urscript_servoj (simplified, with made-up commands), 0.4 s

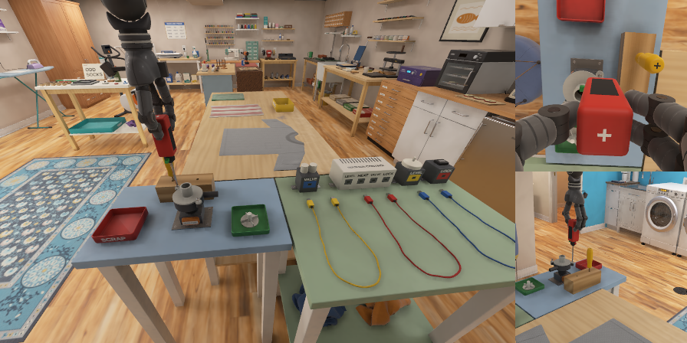R joints 151 -7 -128 91 -40 60 -168, 663 222 300, 1 -1 -100, 100 5 1, 35, tips 0 -28 175, 15 30 178, -15 30 178. Torso joints 526. Base. Camera 142 -6 501, 83 -4 -55, -5 -100 0
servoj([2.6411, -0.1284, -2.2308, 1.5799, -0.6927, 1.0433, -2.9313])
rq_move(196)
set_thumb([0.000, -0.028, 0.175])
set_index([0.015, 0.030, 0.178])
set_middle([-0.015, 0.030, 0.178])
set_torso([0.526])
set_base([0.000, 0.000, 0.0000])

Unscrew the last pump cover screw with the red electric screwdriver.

servoj([2.6339, -0.1297, -2.2327, 1.5868, -0.6908, 1.0343, -2.9305])
rq_move(221)
set_thumb([0.000, 0.005, 0.162])
set_index([0.015, 0.003, 0.169])
set_middle([-0.015, 0.002, 0.168])
set_base([0.000, 0.000, -0.0001])
